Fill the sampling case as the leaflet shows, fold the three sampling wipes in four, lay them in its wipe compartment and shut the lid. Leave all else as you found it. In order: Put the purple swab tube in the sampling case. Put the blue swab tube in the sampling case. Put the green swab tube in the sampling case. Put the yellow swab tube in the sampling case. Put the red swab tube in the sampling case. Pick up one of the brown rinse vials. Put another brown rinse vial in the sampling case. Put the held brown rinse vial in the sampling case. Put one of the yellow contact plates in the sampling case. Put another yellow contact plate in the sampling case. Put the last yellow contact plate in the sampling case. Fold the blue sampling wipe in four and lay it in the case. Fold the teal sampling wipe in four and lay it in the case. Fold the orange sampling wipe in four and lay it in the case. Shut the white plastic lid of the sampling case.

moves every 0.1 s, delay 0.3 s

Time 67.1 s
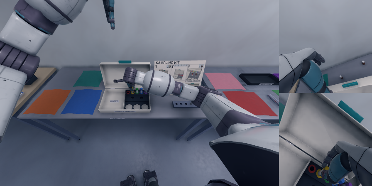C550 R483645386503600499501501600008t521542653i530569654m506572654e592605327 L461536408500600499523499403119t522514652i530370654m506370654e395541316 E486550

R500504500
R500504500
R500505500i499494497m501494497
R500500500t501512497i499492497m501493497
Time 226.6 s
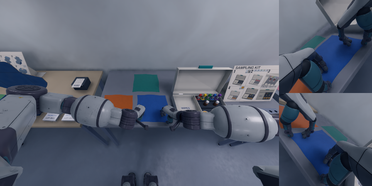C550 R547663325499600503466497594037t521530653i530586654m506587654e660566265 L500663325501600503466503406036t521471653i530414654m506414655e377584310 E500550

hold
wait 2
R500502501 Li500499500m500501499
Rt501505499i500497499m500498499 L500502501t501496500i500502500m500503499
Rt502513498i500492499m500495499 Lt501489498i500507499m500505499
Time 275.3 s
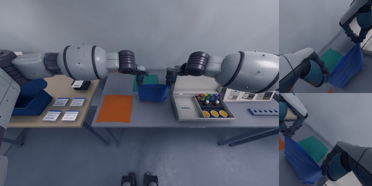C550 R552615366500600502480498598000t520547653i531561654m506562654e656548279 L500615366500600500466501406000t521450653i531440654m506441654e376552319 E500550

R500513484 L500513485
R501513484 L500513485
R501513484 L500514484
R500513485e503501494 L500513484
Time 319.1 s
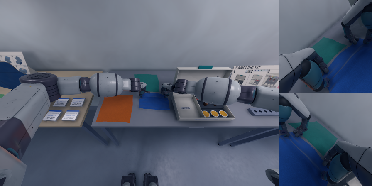C550 R556662380499600501479499598016t521540653i530576655m506576655e647566289 L505663383500600501469501405015t521460653i530425655m506424654e390577322 E500550

Ri500495500m500495500 Lt500497500i500505500m500505500
Rt500507499i500494500m500495500 L499503501t500497500i500505500m500505500
R500503501t500507499i500494500m500495500 Lt500497500i500505500m500505500
Rt500507499i500494500m500495500 Lt500496501i500505500m500505500
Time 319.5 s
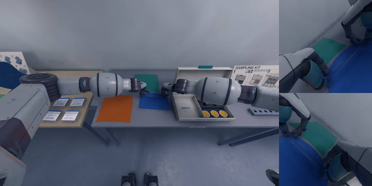C550 R556662380499600501479499598005t521544654i530570655m506570655e647566288 L505663382500600501469501405004t521456653i530431655m506430655e390577322 E500550

Ri500494499m500495500 Lt500496500i500506499m500505500
R501503501t500507500m500496500 Lt500495500m500504500
R501504501t501512496i499491497m500497498 L500504501t500493500i500504499
Rt503524491i498483493m501493496
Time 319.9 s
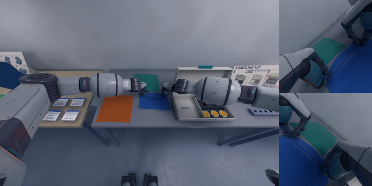C550 R556662380499600501479499598000t521549654i530565655m506564655e647566288 L505663383501600501469501405000t521453654i530435655m506437655e390577322 E500550

Rt504534485i498477490m501490494 Lt501495499
Lt502485495i499510496m501505497
Rt505532486m501491496 L499504501t503474490i498517493m501509495
R502503501 Lt504466485i498521490m501511493
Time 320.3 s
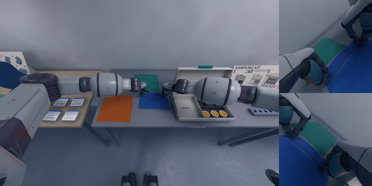C550 R556662380499600501479499598000t520551654i529563655m506560654e647567289 L506663383500600501469501405000t521451655i530437655m505438656e390577322 E500550

Lm501511494
hold
R501503501
Li498520491
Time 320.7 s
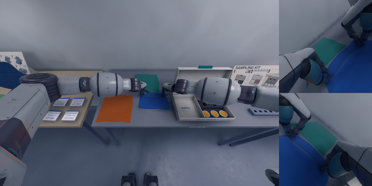C550 R556662380499600501479499598000t520552654i530562655m506559654e647566288 L506663382500600501469501405000t519450654i529439654m505439655e390577322 E500550

R501504501
hold
L500504500
hold
hold
Lt505470487
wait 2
R501503501
R501502501 L499502500
R501499500 L499499500
R501496499 L500497500
R500493499 L500493499
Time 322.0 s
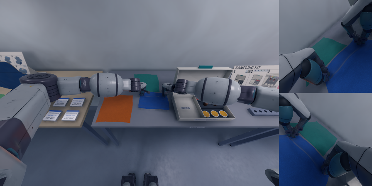C550 R556662380499600501479499598000t520552654i530562655m506559654e647566288 L505663382500600501469501405000t520448653i530438655m505440654e390577322 E500550

R500491498 L500491498
R500491497 L500491497
R500492498 L500492497
R500493499t501500500i500501500m499505501 L500493498
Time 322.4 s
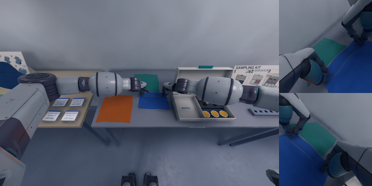C550 R556659379499600501479498598000t520552654i530562655m506559654e648565287 L505660382500600501469501405000t520448653i530438655m505440654e389576321 E500550

R500494499i500502500 L500494499
R500496499i500502500 L500496500
R500498499t501500499 L500497500
Rt501501499
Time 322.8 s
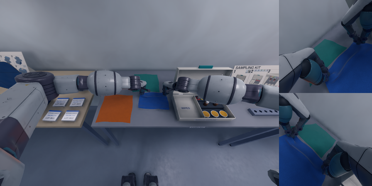C550 R556656379499600502479498598000t520551654i530564655m506562654e649564286 L505657381500600501469501405000t520448653i530438655m505440654e388574321 E500550

Rt501502499i500498499m500500499
Rt501503499
Ri500498499
Rt501504499i499497499
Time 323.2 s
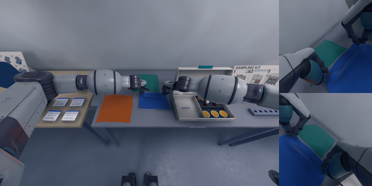C550 R556655378499600501479499598000t520551653i530565655m505564654e649564286 L505656381500600501469501405000t520448653i530438655m505440654e388574322 E500550

Rm500499500
hold
Ri500497499
Rt501502499i500498499
hold
Ri500498499
Rt501504499
Rt501503500m501500500
Rt501497500i500504500m500506500
R500501501t501487500i500513500m500513500
R499502502t501482500i500519501m500517500
R498503503499500499500i500514500m500514500
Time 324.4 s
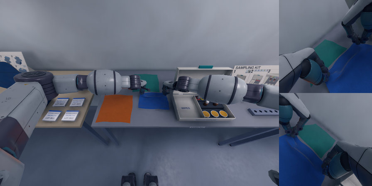C550 R556655378499600501479499598000t520551653i530566655m506565654e649564286 L505656381500600501469501405000t520448653i530438655m505440654e388574322 E500550

R498504504i500506500
R498505504499500500500
R499506504499500500500
R499506503
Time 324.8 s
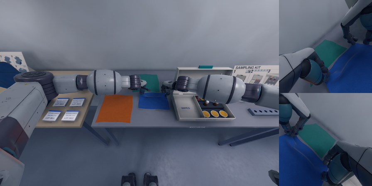C550 R555656380500600500479500598028t521534653i530582655m506582654e648564288 L505656381500600501469501405000t520448653i530438655m505440654e388574322 E500550

R499507501
R500507501
R500505501
R500504501e498498503
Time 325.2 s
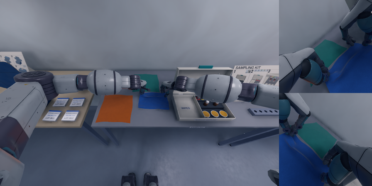C550 R555659381500600500479501598029t521533653i530582655m506583654e647565289 L505656381500600501469501405000t520448653i530438655m505440654e388574322 E500550

R500503501e498498503
hold
hold
hold
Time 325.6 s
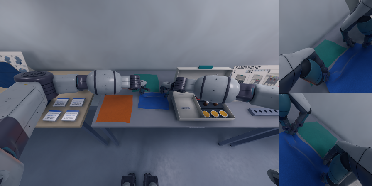C550 R555661382500600500479500598029t521533653i530582655m506583654e646565290 L505656381500600501469501405000t520448653i530438655m505440654e388574322 E500550

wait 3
R500501500
R500502500
R500503500
R500504500
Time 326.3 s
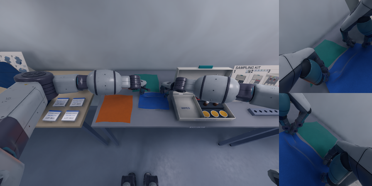C550 R555661381500600500479500598029t521533653i530582655m506583654e646566290 L505656381500600501469501405000t520448653i530438655m505440654e388574322 E500550

R500504500
R500503499
R500504499
Ri500501500
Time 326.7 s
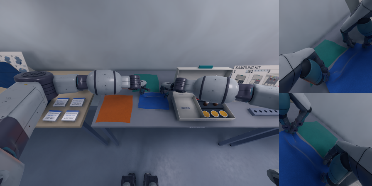C550 R555662382500600500479500598029t521533653i530582655m506583654e646566290 L505656381500600501469501405000t520448653i530438655m505440654e388574322 E500550

hold
hold
Rt500501500
hold
Rt501501500
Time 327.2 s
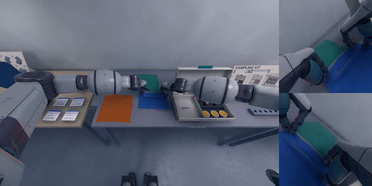C550 R555662382500600500480500598028t521534653i530582654m506583654e646567290 L505656381500600501469501405000t520448653i530438655m505440654e388574322 E500550

hold
hold
Ri500501501
R500503500498500499500
hold
hold
Ri500502500
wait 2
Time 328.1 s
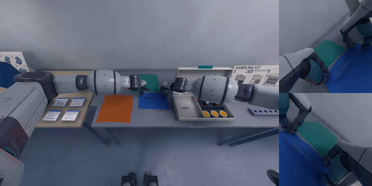C550 R555662382500600499480501598028t522534653i530582654m506583654e646566291 L505656381500600501469501405000t520448653i530438655m505440654e388574322 E500550

hold
Ri500502501
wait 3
R500503499500500500500
R500503499501500500500i501503500
R500503499501500500500
hold
R500503500i500502501
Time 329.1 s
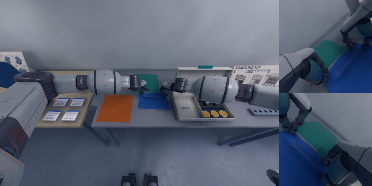C550 R555662382500600500480500598028t522534653i530582655m506583654e646567290 L505656381500600501469501405000t520448653i530438655m505440654e388574322 E500550

Ri500501500
R500504500t500504500i499498500m500499500
Rt500508499i499495499m500498500
hold
Rt500505499m500498500
Rt500501500
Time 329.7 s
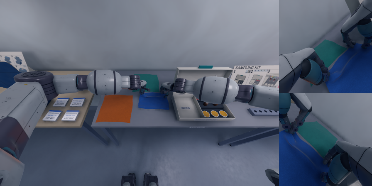C550 R555662382500600501480499598027t521535653i530583654m506582654e646567290 L505656381500600501469501405000t520448653i530438655m505440654e388574322 E500550

R501503500t500499500i500501500
hold
Rt500500501i501500500m500499500
Rt501509498i500494499m500496499
Rt502518494i500488497m500493498
Rt503524491i500484495m500491497
R500503500t502518493i500487496m500493498
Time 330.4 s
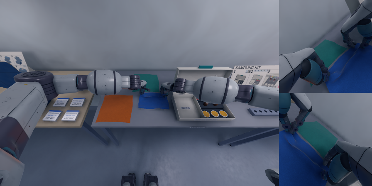C550 R555663382500600500480500598017t522541652i530578653m506580654e646567290 L505656381500600501469501405000t520448653i530438655m505440654e388574322 E500550

Rm500495499
R500503499t502511496
Rt503510496i499488496m500497500
R500504500t504510496m501496499
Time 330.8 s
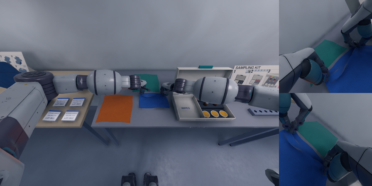C550 R555663381500600501480499598000t522557647i530571652m506570651e646567290 L505656381500600501469501405000t520448653i530438655m505440654e388574322 E500550

Ri499489496
Rt504511496i499488496m500496499
Rm500496499
R501503500t505512496
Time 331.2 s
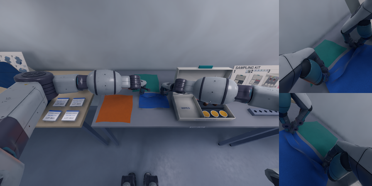C550 R555663382500600501480499598000t520559647i530568652m506568651e646567290 L505656381500600501469501405000t520448653i530438655m505440654e388574322 E500550

Rt505513495i500487495m500496499
hold
Rt505514494m500495498
hold
Ri499487495
hold
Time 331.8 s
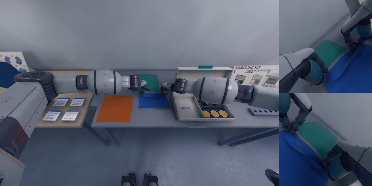C550 R555663382500600501480499598000t519559648i530567653m505567652e646567290 L505656381500600501469501405000t520448653i530438655m505440654e388574322 E500550

hold
R500501500i499486494m501495498
R500501499
R500500499t505514494
R500497499
R500493499
R500491499
R500491499t505515494
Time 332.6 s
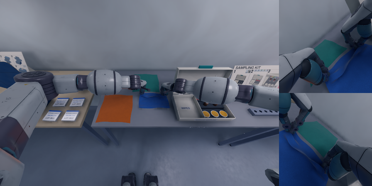C550 R555663381500600500480500598000t520559648i531567653m506567652e646567289 L505656381500600501469501405000t520448653i530438655m505440654e388574322 E500550

R500491499
R500493499t502490505i499502502m500501502
Rt502492505i499500502m500499502
Ri499498501m500498501
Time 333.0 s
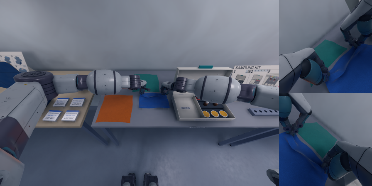C550 R555659381500600501480500598000t520559648i531567653m506567652e647565289 L505656381500600501469501405000t520448653i530438655m505440654e388574322 E500550

R500500500t501496501i500497499m499500500 L500500500
Rt502512496i500490496m500496498
Rt503523491i499484494m500492497
Rt504527489i499482493m501490496
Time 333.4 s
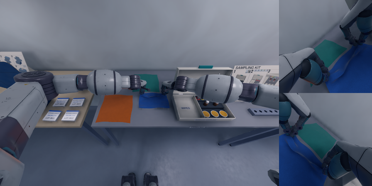C550 R555657380500600500480500598000t521551653i530568655m506566654e647565289 L505656381500600501469501405000t520448653i530438655m505440654e388574322 E500550

Rt503518493i499486495m501495498
Rt502510496i500491496m500498499
Rt501503499i500496499m500501501
Rt500498500i500499500m499502501
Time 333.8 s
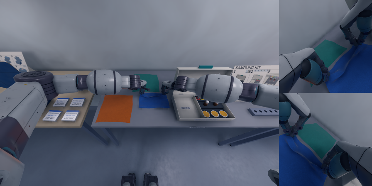C550 R555657380500600500480500598000t521555652i530566655m506562653e647565289 L505656381500600501469501405000t520448653i530438655m505440654e388574322 E500550

Rm500502501
Ri500499499
Rt500497500i500503500m500504500
R500501499t500486501i501514501m500514501
R500501497t500475501i502527502m500518500
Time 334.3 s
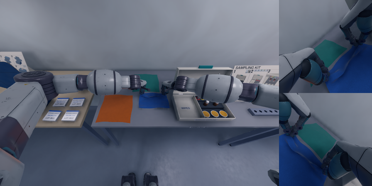C550 R555657380500600500480500598000t520551652i531566655m506564654e647565289 L505656381500600501469501405000t520448653i530438655m505440654e388574322 E500550

R500501496t500476500i499520500m500521500
R500502496i499513499m500515500
R500503495t501494499
R499504495t501499500i499501499m500503500
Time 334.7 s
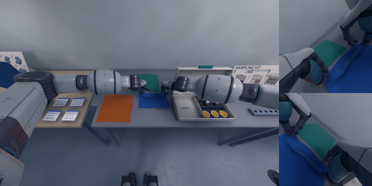C550 R555657379500600500479500598034t520531653i532588656m506582654e648565288 L505656381500600501469501405000t520448653i530438655m505440654e388574322 E500550

R499505497
R500505498
R500505499
R500504499
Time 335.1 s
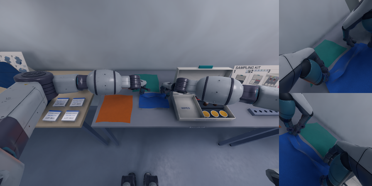C550 R554659378500600500480500598045t521525653i530591655m505590654e648566287 L505656381500600501469501405000t520448653i530438655m505440654e388574322 E500550

hold
R500501500
hold
hold
